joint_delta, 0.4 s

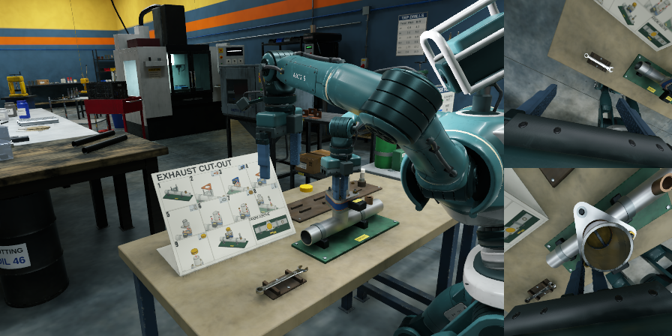R joints 105 12 -98 105 -77 82 -52, 364 26 154, 0 1 -100, -61 -80 -1, 14. L joints -5 121 26 106 126 -99 27, 352 371 335, 0 0 -100, 0 -100 0, 110. Torso joints 376. Base. Camera -58 1002 554, 59 -76 -28, -80 -60 -4

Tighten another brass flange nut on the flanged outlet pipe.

R533489463490529466964496 L500499499501499501500500 B500500500
